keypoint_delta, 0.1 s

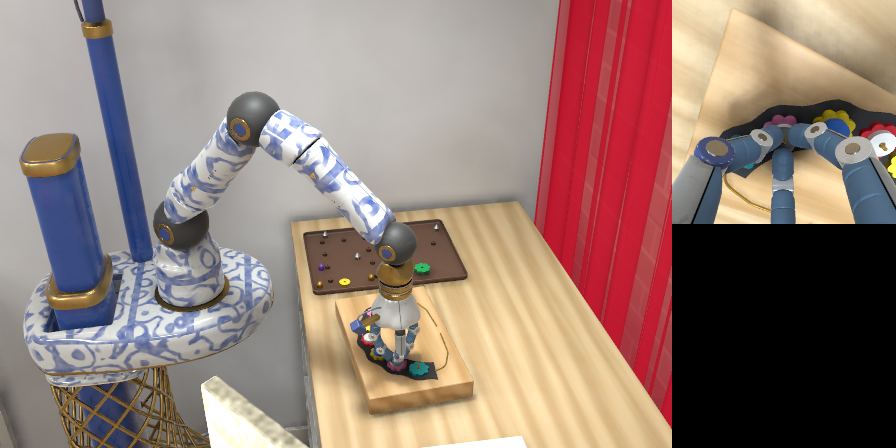R 79 961 1107, 1 100 0, -15 0 99, 9, tips 0 -10 147, 10 7 148, -14 7 147. Base. Camera 1871, -2 52 86, 100 4 0

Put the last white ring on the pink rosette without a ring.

R500500500499500510502500492t500500498i497498497m505498497 B500500500
